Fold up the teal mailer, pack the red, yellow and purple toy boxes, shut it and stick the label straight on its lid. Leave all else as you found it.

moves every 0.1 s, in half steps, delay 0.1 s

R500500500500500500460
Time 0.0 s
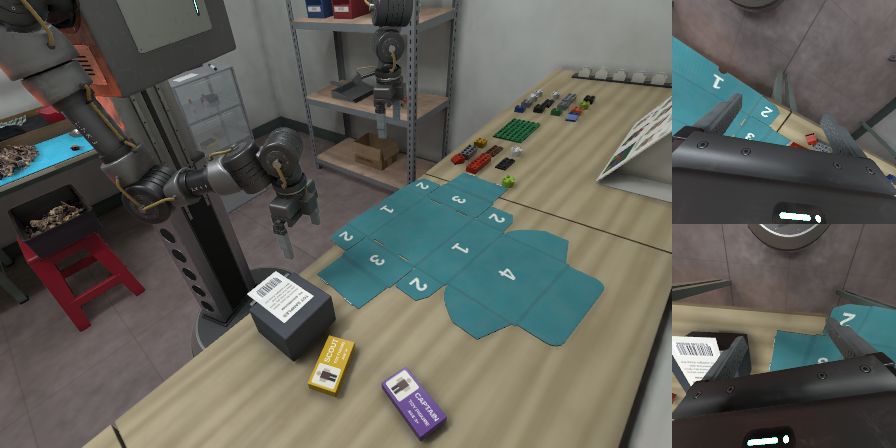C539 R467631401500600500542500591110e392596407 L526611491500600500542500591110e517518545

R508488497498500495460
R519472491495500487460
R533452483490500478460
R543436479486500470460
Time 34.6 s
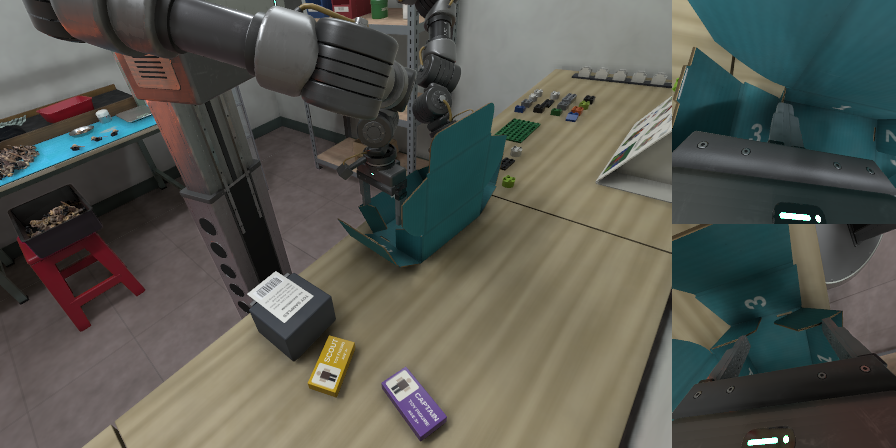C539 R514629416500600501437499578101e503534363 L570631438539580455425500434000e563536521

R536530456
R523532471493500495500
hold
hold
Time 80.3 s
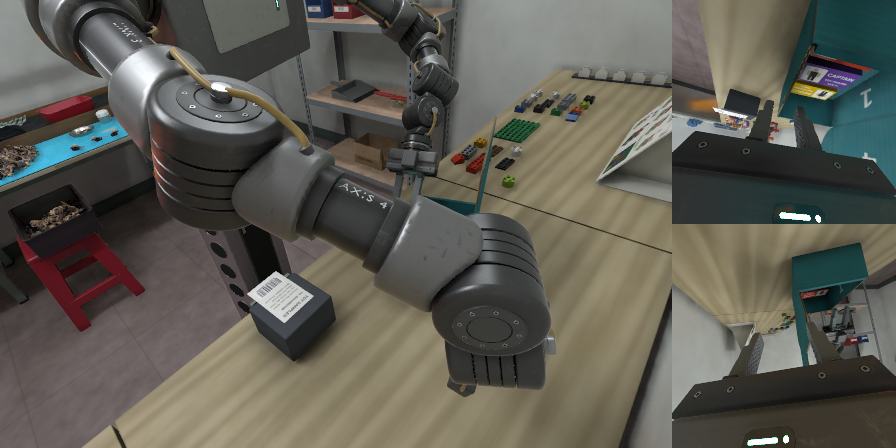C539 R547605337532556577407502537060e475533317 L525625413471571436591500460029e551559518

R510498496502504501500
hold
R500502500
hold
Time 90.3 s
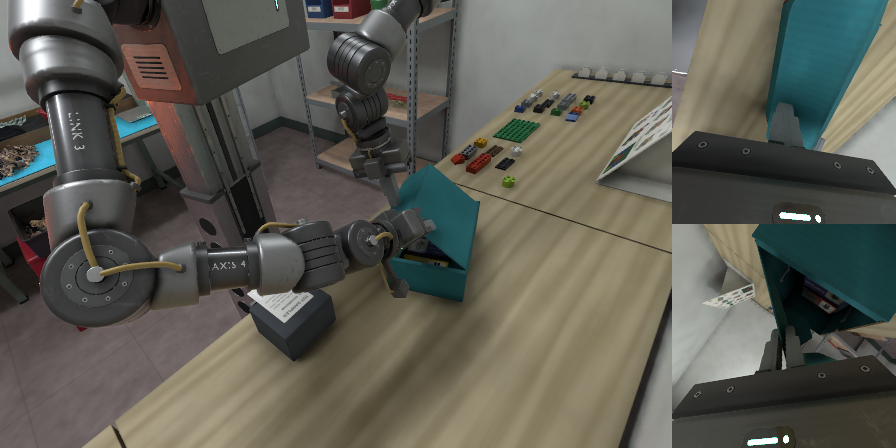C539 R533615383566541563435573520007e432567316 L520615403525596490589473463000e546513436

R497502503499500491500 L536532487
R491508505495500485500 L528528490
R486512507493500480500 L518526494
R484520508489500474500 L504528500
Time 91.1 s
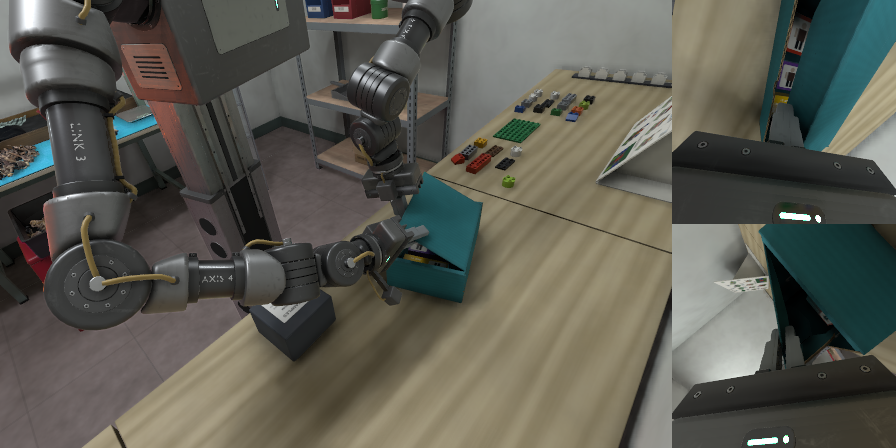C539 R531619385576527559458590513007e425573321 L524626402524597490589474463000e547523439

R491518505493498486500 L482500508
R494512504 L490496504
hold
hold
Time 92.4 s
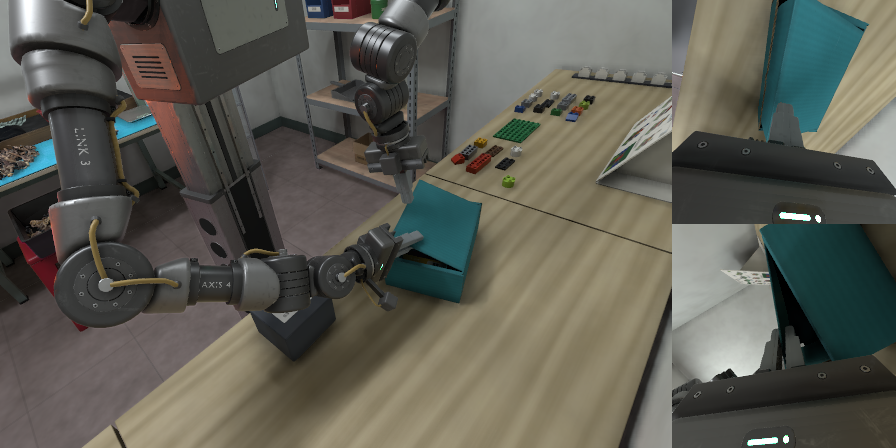C539 R529623385579520558470595507007e423576325 L528612401519598492589480459000e552513444

R500502500 L506540496
R494504500 L496518498500500500500
R485500489 L498504499
R475498477
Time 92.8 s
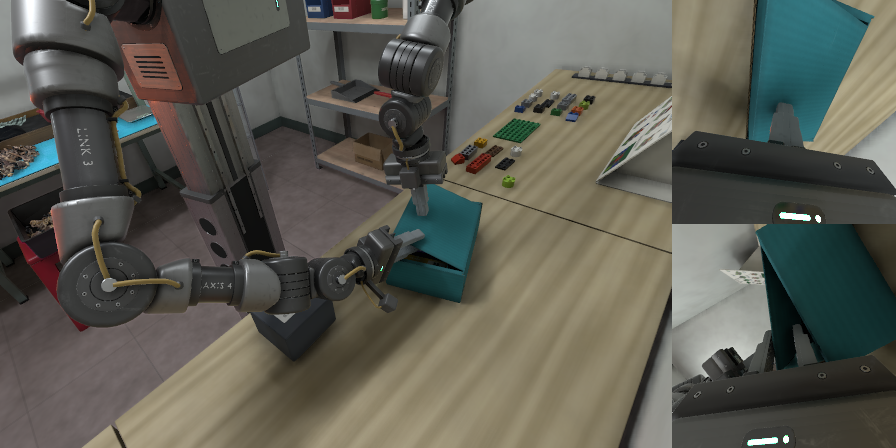C539 R529624385579520558470595507026e422577325 L533619400516598493589482458000e553518446

R464496461
R457494454 L499504502
R453494452 L495520502
R454490455500500500493e463468469 L490536504
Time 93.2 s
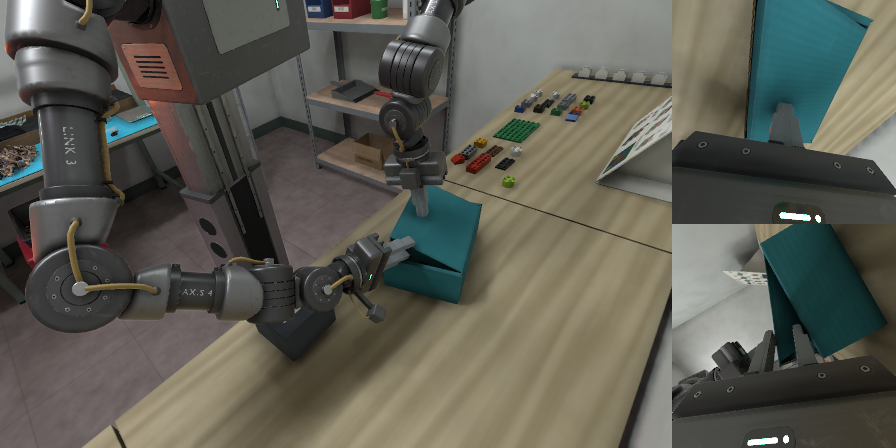C539 R522623379579521558470595507026e416573321 L533619400516598493589483459000e553518446

R461478460499502497500 L490544504
R467466465497504497500 L494542504
R461452464496506494500 L497532503
R445444460497508492500 L499524502
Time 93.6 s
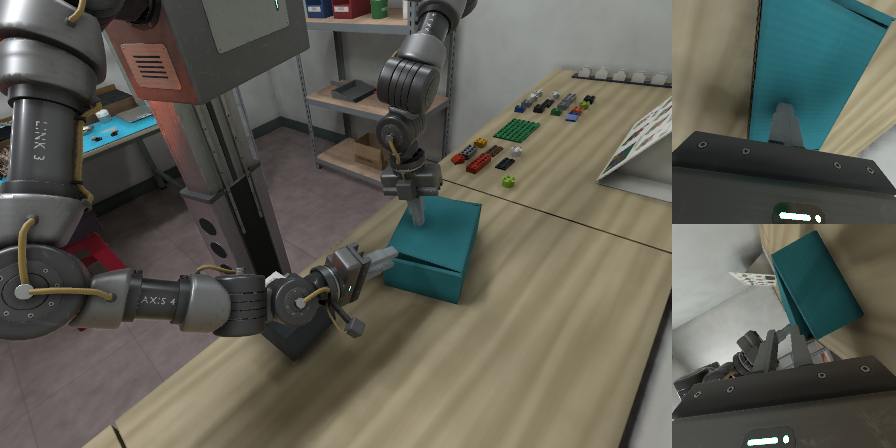C539 R514619370580520557471596506019e408567315 L532627400516598493589483458000e551524446

R423456466495510491500 L500518500
R406476480495510491500 L500516500
R396496494495510491500 L500510500
R397506503496510490500
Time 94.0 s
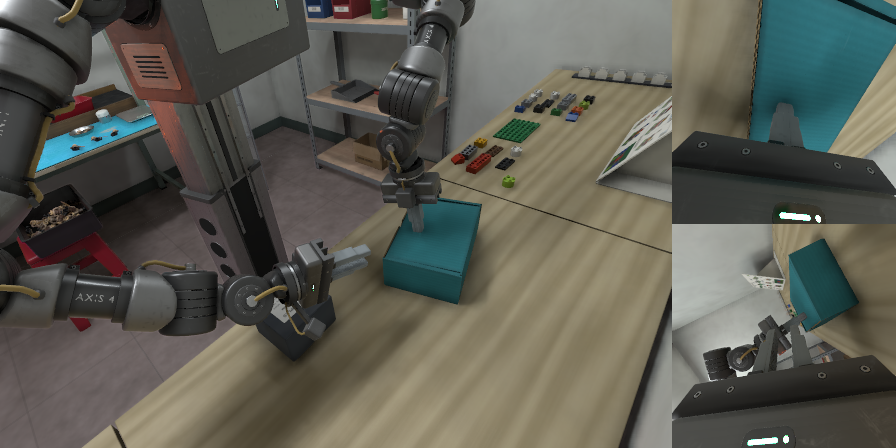C539 R500611364584518551476597504019e394558311 L532631401516598493589482458000e550527446

R396512504495510491500
R396514504495508491500
R396514504495508491500
R396514504495510491500
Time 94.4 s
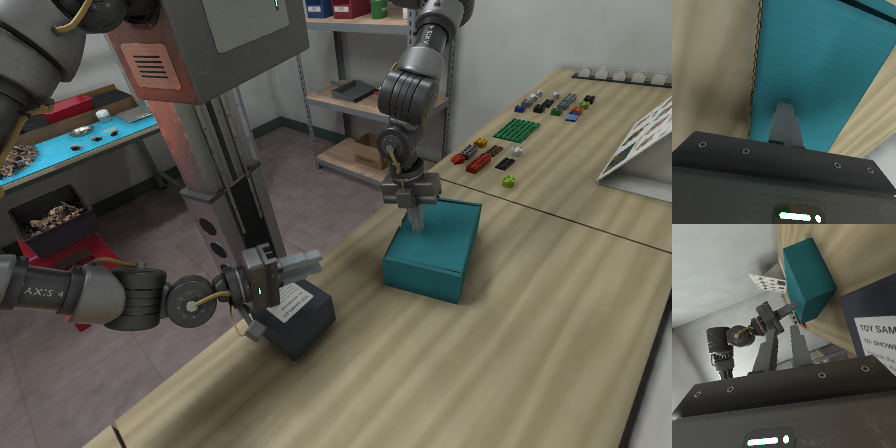C539 R479612364588515545482598502019e380553313 L532631401516598493589482458000e550527446

R396512504495510491500
R397512503495510491500e459490520
R397512503495510491500
R399514503495508491500
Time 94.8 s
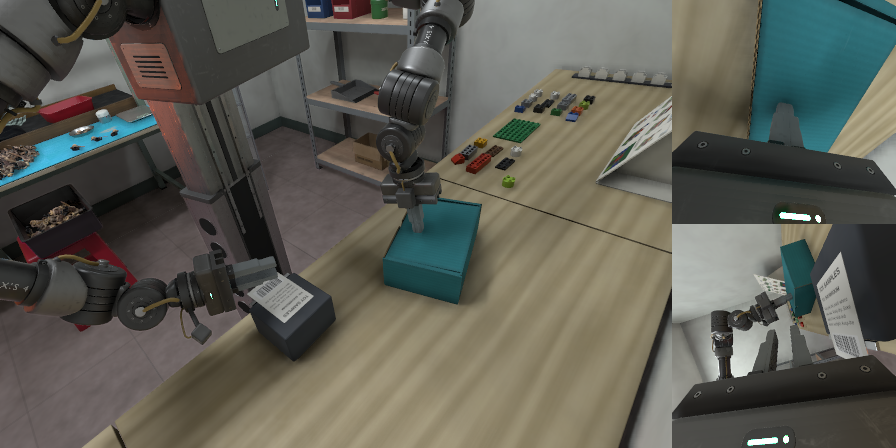C539 R458615365592511539488599499019e370550317 L532631401516598493589482458000e550527446

R406524506495508491500
R422534504497508492500
R454542502
R482544501
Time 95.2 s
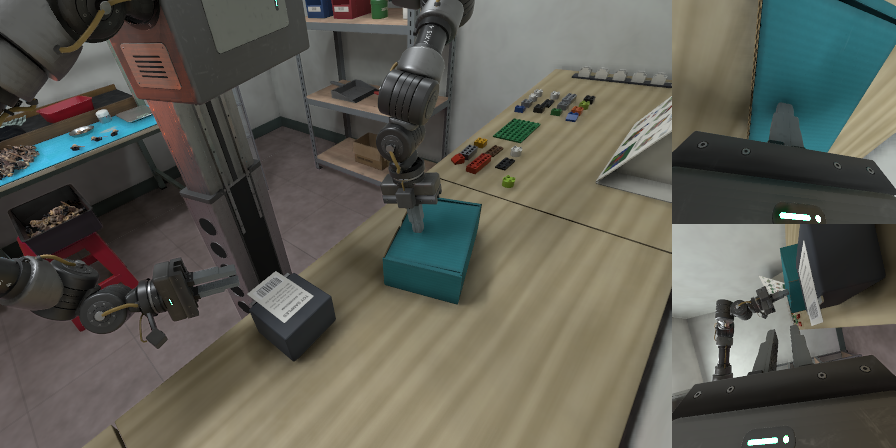C539 R439619365594507533494600496019e363552324 L532631401516598493589482458000e550527446

R501530498
R504514500
hold
hold
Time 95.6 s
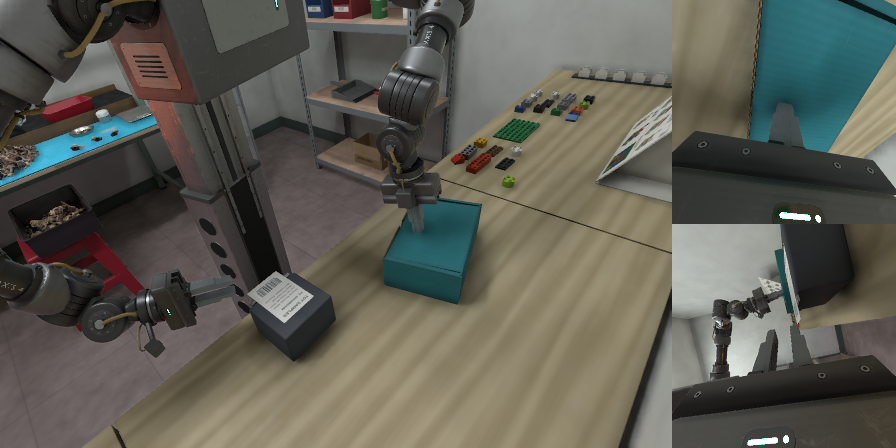C539 R437625365594506532494600497019e362557328 L532631401516598493589482459000e550527446

hold
R513516501 L499484502
R524532504497500501500 L502464505e512468503
R531530509 L520456526502500505500e528458522
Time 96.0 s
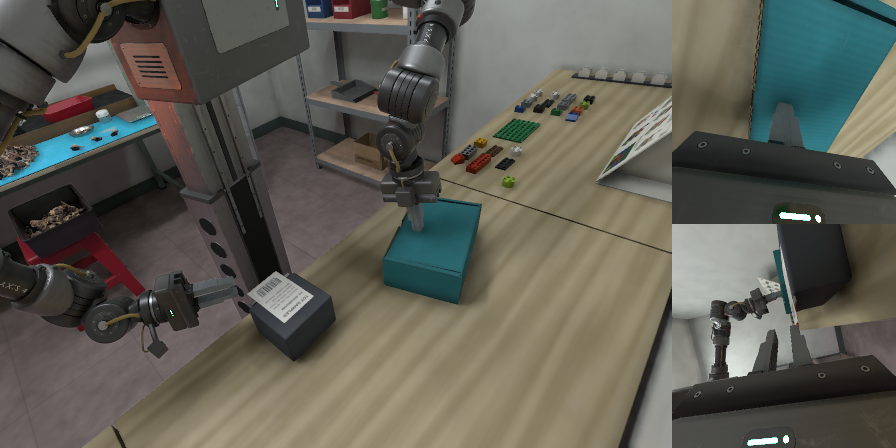C539 R438628366594507532494600496019e362557329 L531629401516598493589483458000e551526446

R530520510 L539460553504500510500
R530510510500500500500 L552470574507500514500
R530504512500500500494 L557478580506500516500
R520500508 L553482574506500516500
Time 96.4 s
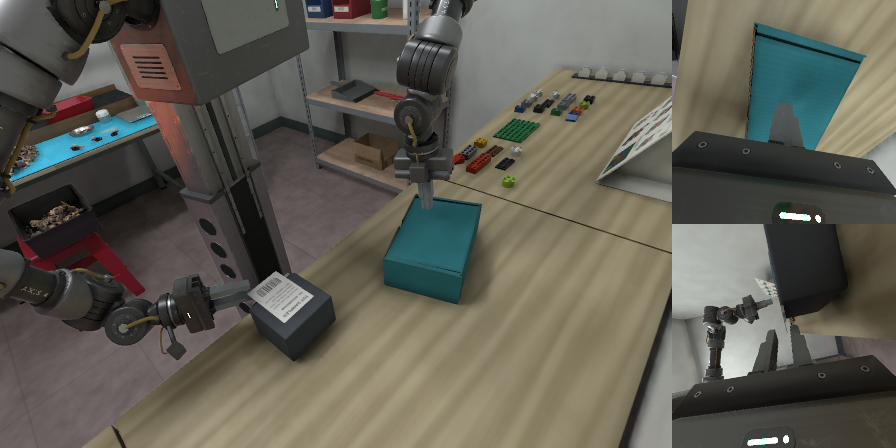C539 R444631367594507532494600496019e365562331 L539622411509599496590490458000e558519455

R510500502 L549484568505500513500e535476573
R500502500500500500496 L537486552505500509500
L526492537504500506500
R498500499500500500497 L513496521
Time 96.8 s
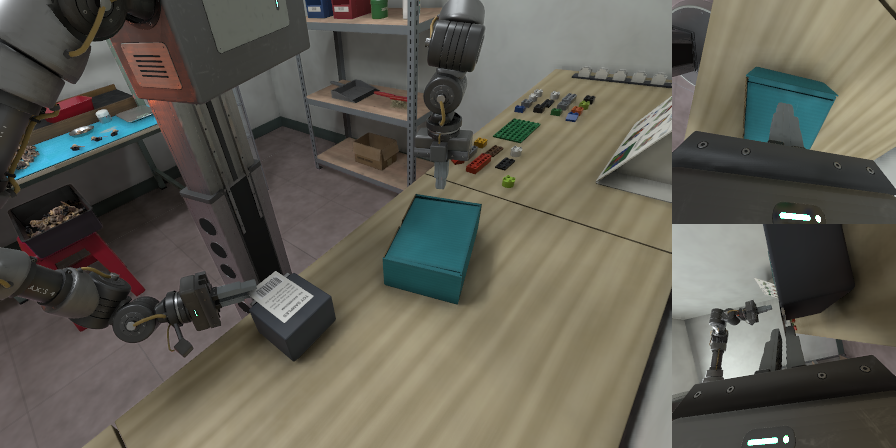C539 R446631368594507532494600496008e366563331 L547619423502600499591498458000e566514470

hold
hold
hold
R498478499503500503500
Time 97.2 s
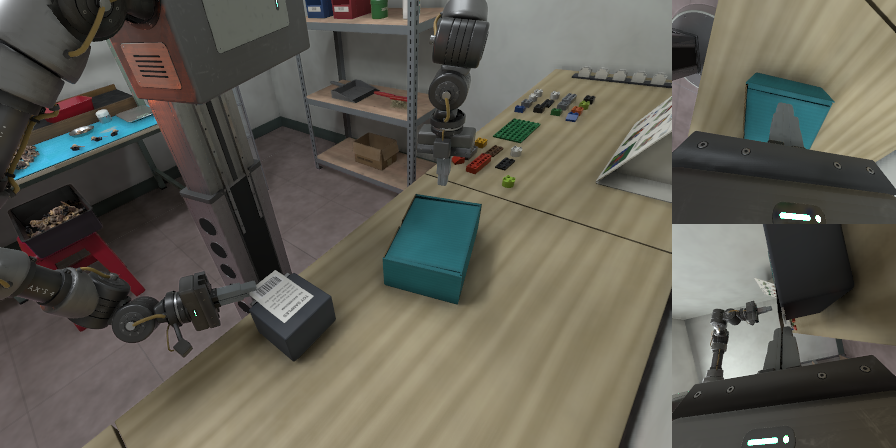C539 R446631368594507532494600496000e366563331 L549618426500600500591500458000e567514472

R498450499504500506500
R502422501508500508500
R513410505510500508500
R542424518510496508500
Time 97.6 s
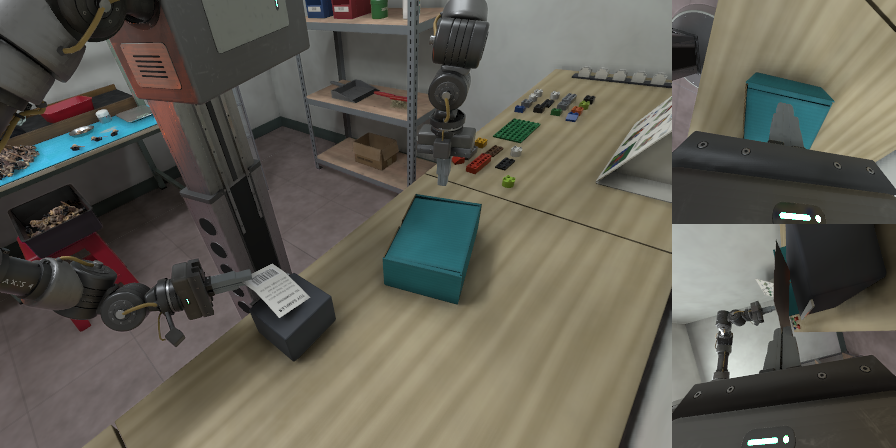C539 R446621368594510532490600499000e365556325 L549618425500600500591500458000e566514472

R575452533506492507500
R598478541506490502500
R604492541506490502500
R606500542506490502500
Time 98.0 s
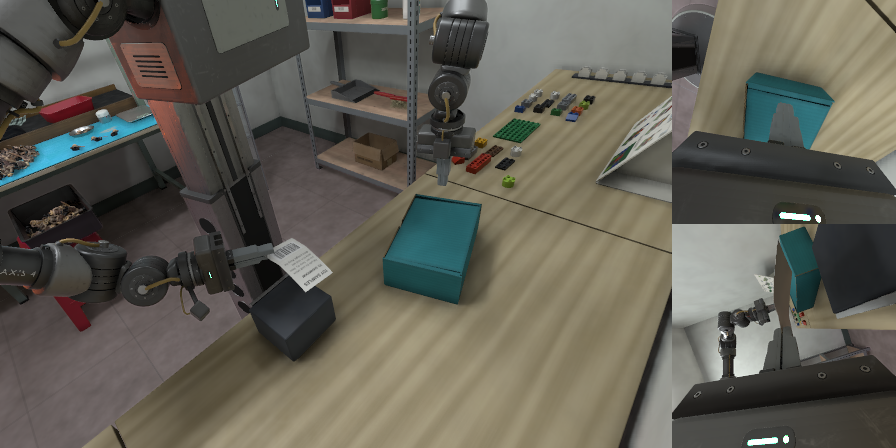C539 R461612375592512537486599503000e369552319 L549618425500600500591500458000e566514472

R603502543505490504500
R603502543505490504500e568554504
R604502541505490504500e574552505
R604502541505490504500e579550509
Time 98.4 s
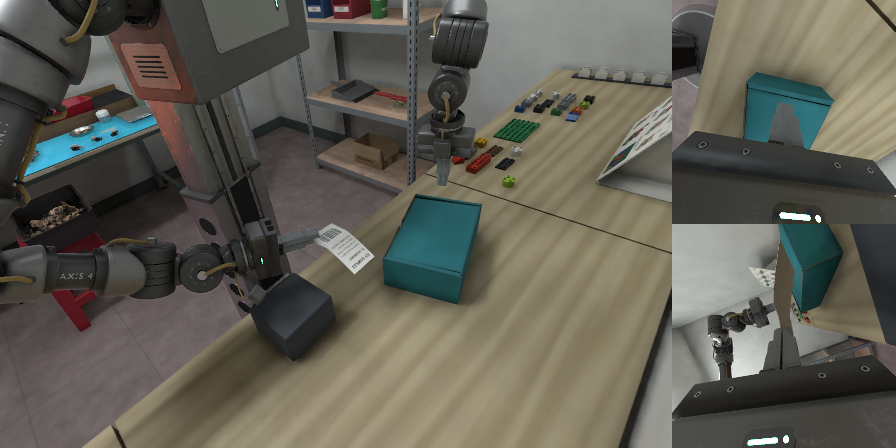C539 R482612383589512544484598506000e380563320 L549618425500600500591500458000e566514472

R604500541506490502500
R603500543506490502500
R603500543505490504500
R604500541503490503500
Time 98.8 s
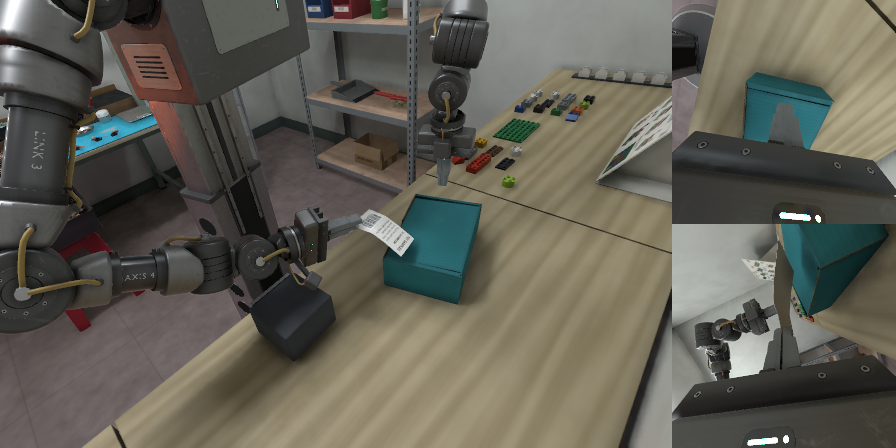C539 R503613392586512550481598509000e396573323 L549618425500600500591500458000e567514472

R602502541503490503500 L501502498
R593516537505490504500 L500504478
R576530532503492503500 L500508454
R544542519 L501514425
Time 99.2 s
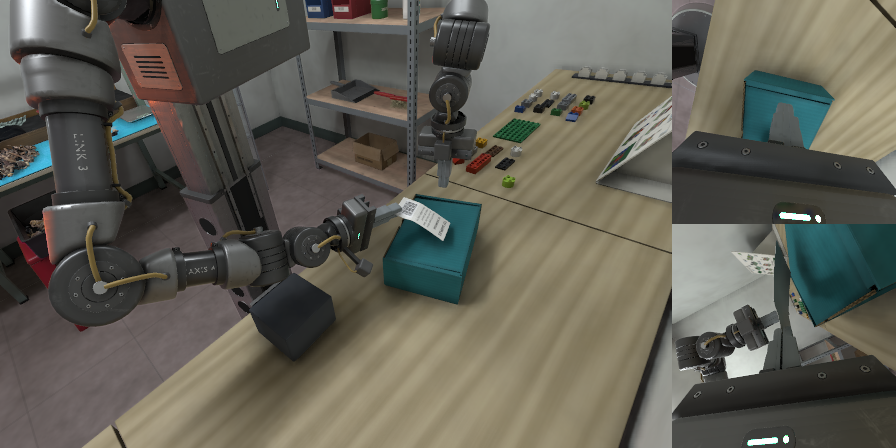C539 R521613399582512556479597510000e415579328 L549619424500600500591500458000e566514471

R515546506 L501518405
R500546500 L498520395500502500500e452518408
R496540498 L499518400
R498526499 L501514420
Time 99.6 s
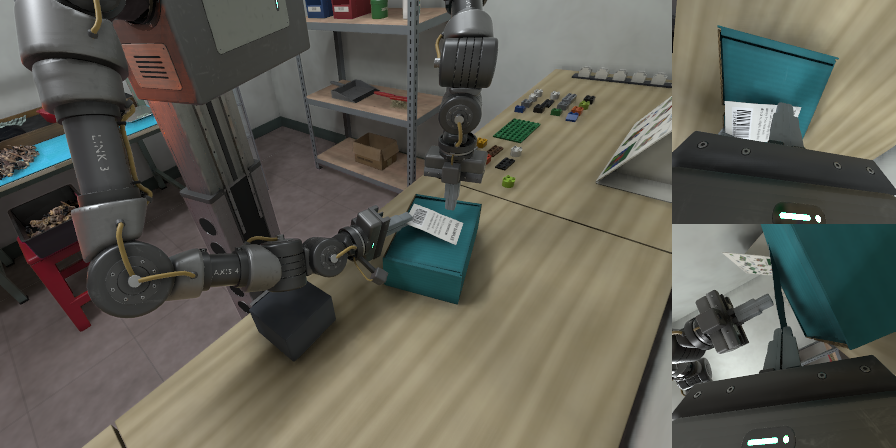C539 R527623401581512557478597510000e421583334 L549623405500600500590500457000e559518456

L501510446
L502504475
hold
L500500500
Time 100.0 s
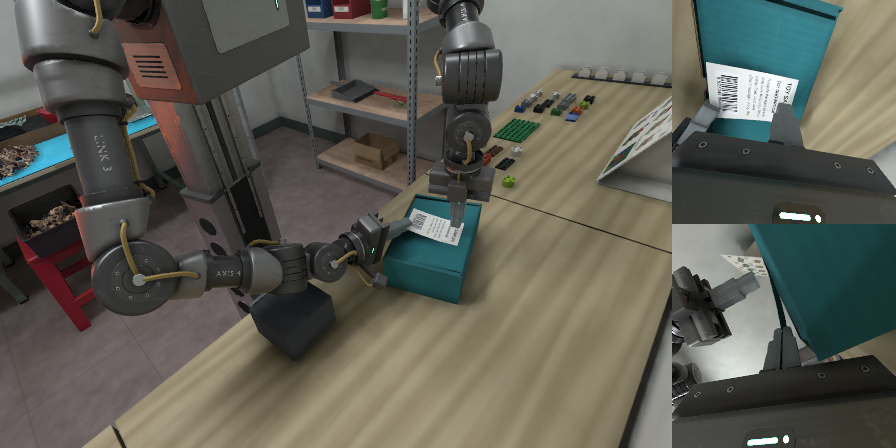C539 R526625401581512557478597510000e422584335 L550624395500600500590500457000e552520446

hold
hold
R500500500502500501500 L495518502
L491536505
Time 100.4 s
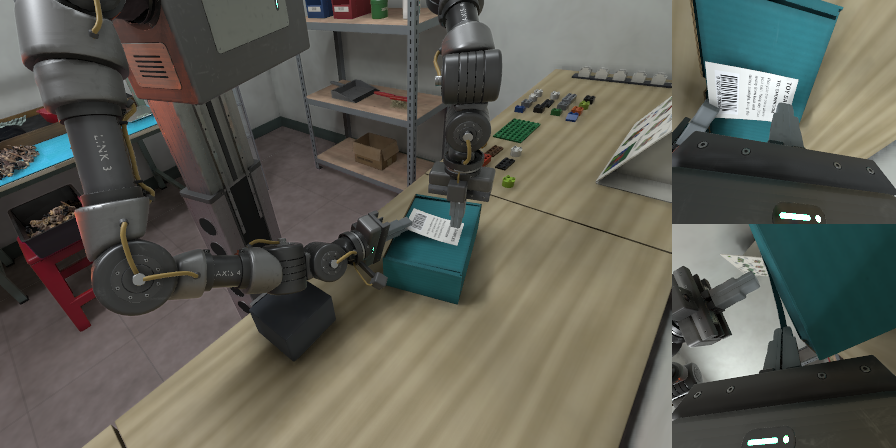C539 R526625401581512557478597510000e422584335 L550625395500600500590500457000e552521446

L491540505
R497500501500500500513 L497530503
L497516501
hold
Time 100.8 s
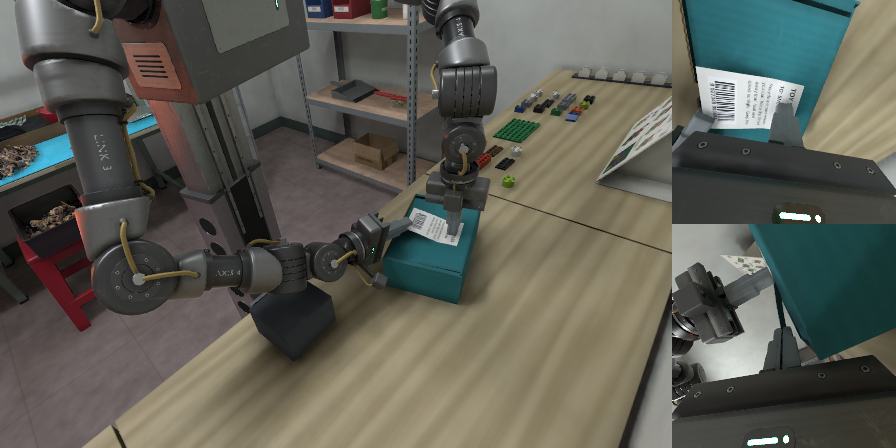C539 R526625401581512557478597510000e422584335 L548630395500600500590500457000e551525445

R498500499
hold
hold
R499500502
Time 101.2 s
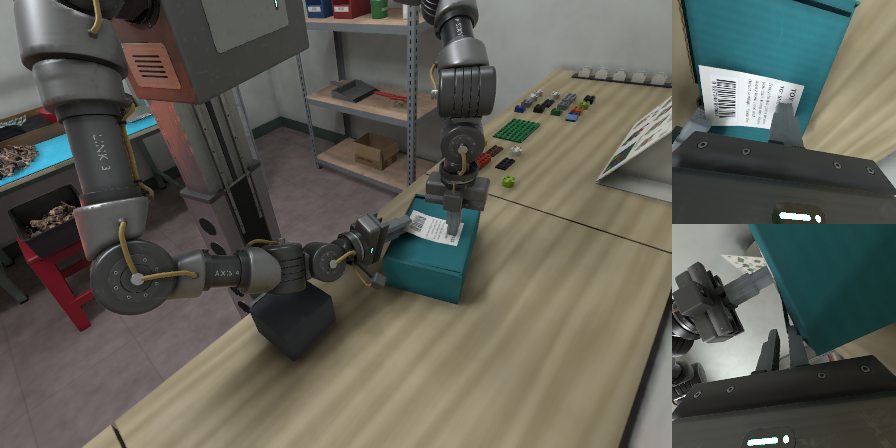C539 R526625401581512557478597510013e421584335 L548630395501600500590499457000e551525445

R484500508
R465496511 L497510501
R448480500 L487496505
R438464478500500500540 L473484513
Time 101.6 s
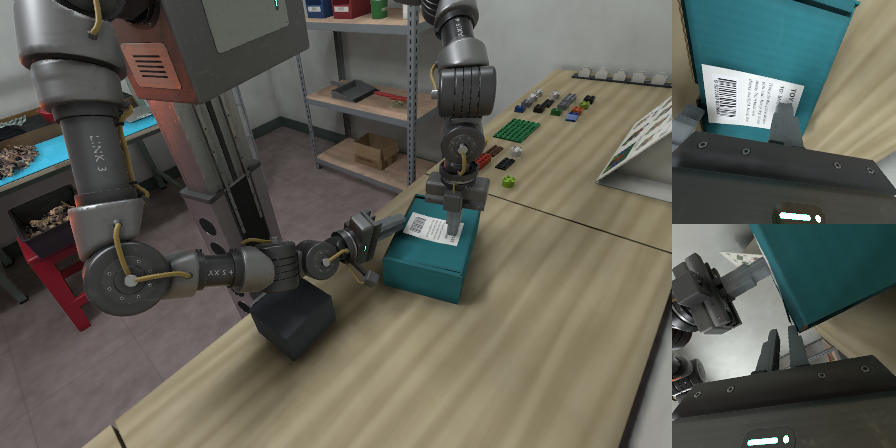C539 R521625403581512557478597511013e419584335 L548630396501600500590499457000e551525445

R430452460501500498540 L459486520
R426448454501500498540e436450441 L453500524
R437456459500500500530 L464516518
R453468467 L486522507e495508496
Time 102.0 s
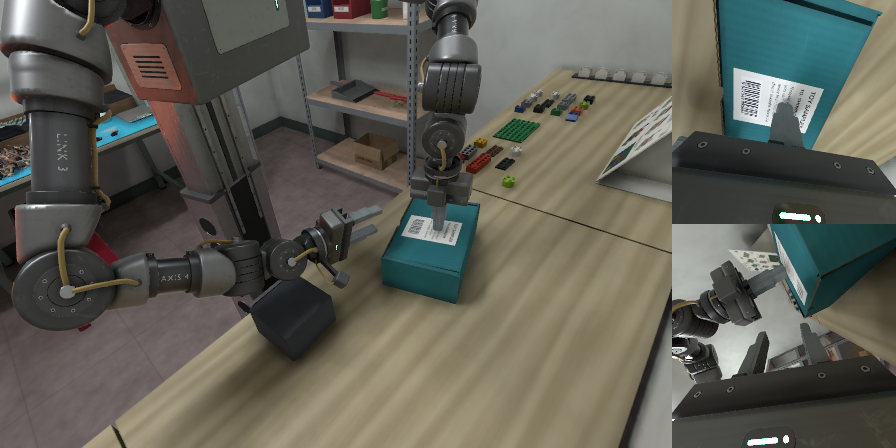C539 R508615395581512557478597510052e406577326 L540629399500600500590500457000e553524448

R475484483 L500516500e495504496
R492496494501498498500
hold
L500508500
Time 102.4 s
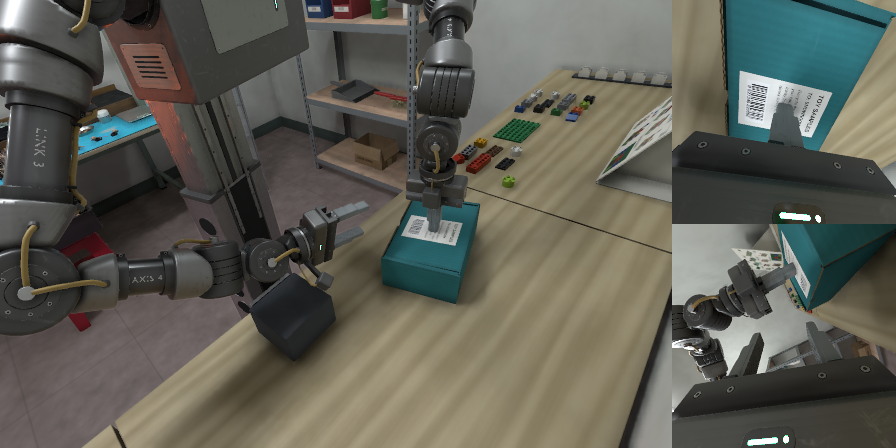C539 R503612392581512557478597510060e401572321 L539631400500600500590500457000e552525448

R503500499 L490494504
L476482512
L462484519
L453500524
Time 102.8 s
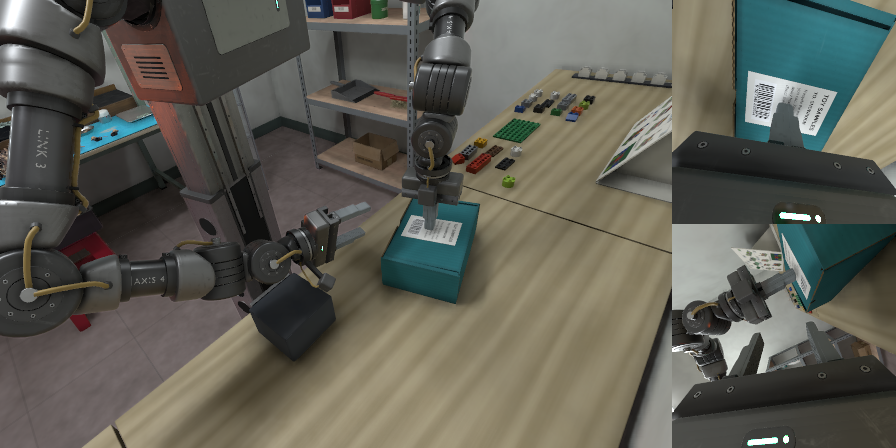C539 R503613392581512558478597510060e401572321 L537629401500600500590500457000e553524448

L464516518
L486522507
L500516500
hold
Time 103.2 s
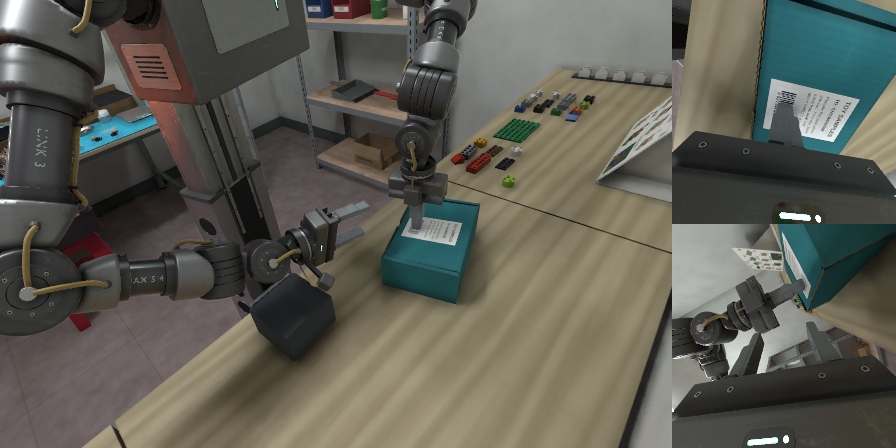C539 R503612392581512558478597510060e401572321 L531631404500600500590500457000e553527449

hold
L500486500
L502460501500500500540
L510430513500500500540e522446514
L517412527500500500540e532426526
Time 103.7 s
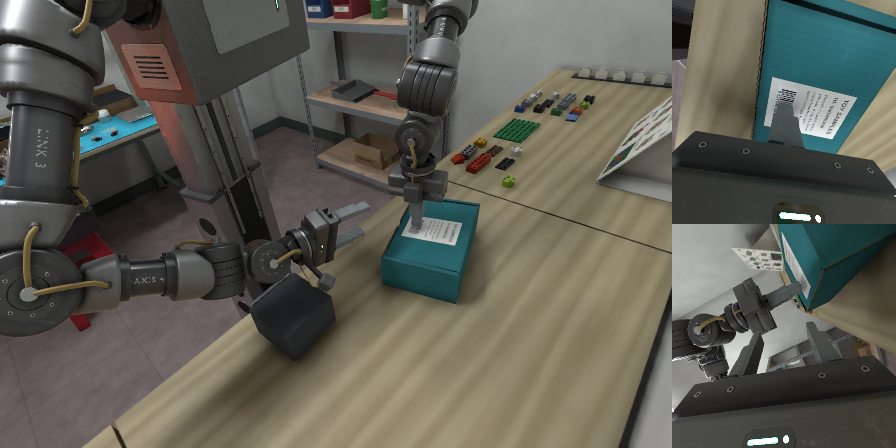C539 R503613392581512558478597510060e401572321 L531628404500600500590500457000e554525449

L523410538500500500540
L525418539500500500540
L523436533501500503534
L517454522
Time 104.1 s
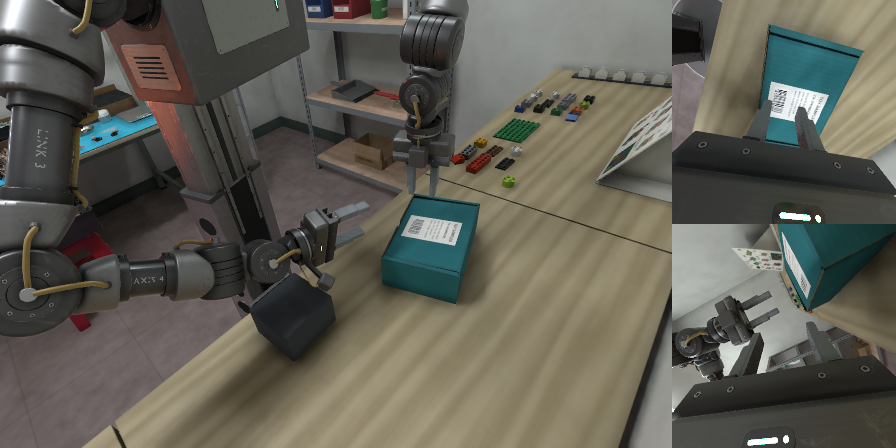C539 R503613392581512558478597510060e401572321 L535611410501600500590499457040e560511456

L508476512
hold
hold
hold
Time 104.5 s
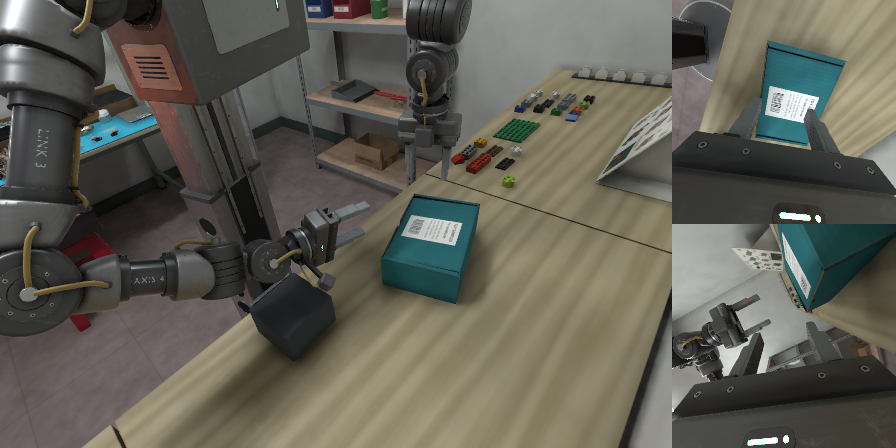C539 R503613392581512558478597510060e401572321 L537604413499600500590500457060e563506461

hold
hold
hold
hold
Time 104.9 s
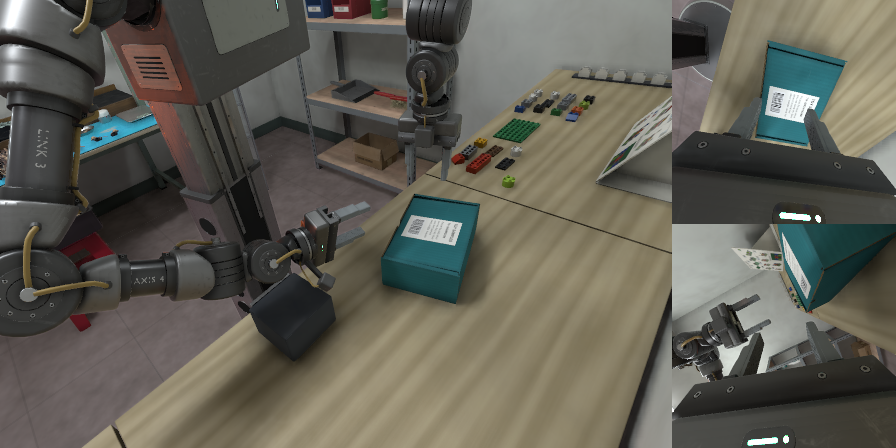C539 R503613392581512558478597510060e401572321 L537605413499600500590501457060e562506460

hold
hold
hold
hold
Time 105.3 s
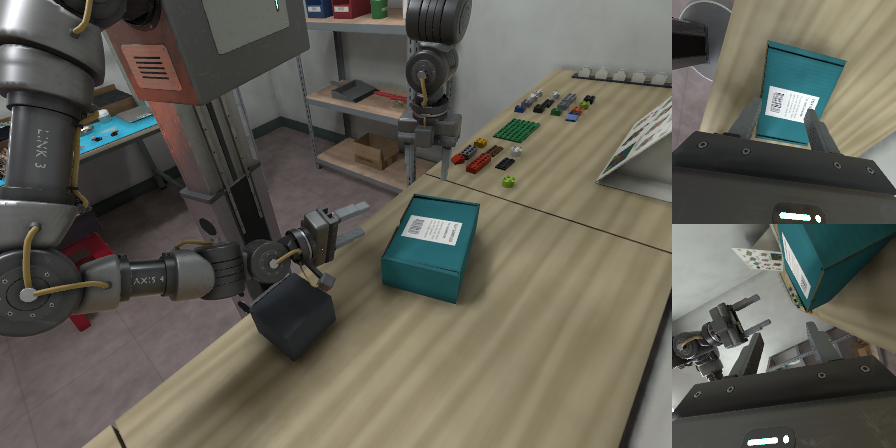C539 R503613392581512558478597510060e401572321 L537605413499600500590501457060e562506460

done
